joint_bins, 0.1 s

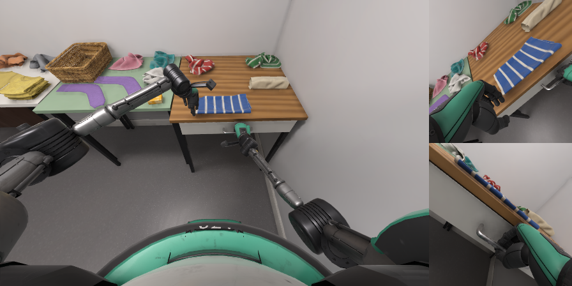R joints 20 8 -27 63 -35 -22 56, 608 -124 712, 43 2 -90, 90 3 43, 0, tips 16 45 122, 21 54 125, 4 50 124, -12 55 121, -28 63 109. L joints 63 29 -67 85 40 -71 48, 589 89 906, -9 0 -100, -99 8 8, 29, tips 15 -25 124, 21 -69 125, 4 -68 125, -13 -69 121, -28 -71 109. Torso joints 304. Base. Head 0 52. Camera 104 0 1349, 57 0 -82, 0 -100 0

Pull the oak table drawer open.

127 128 128 129 128 128 128 0 128 128 128 128 128 128 128 128 128 128 128 128 128 128 128 128 128 128 128 128 128 128 75 128 128 128 128 128 128 128 128 128 128 128 128 128 128 128 128 128 128 128 128 128
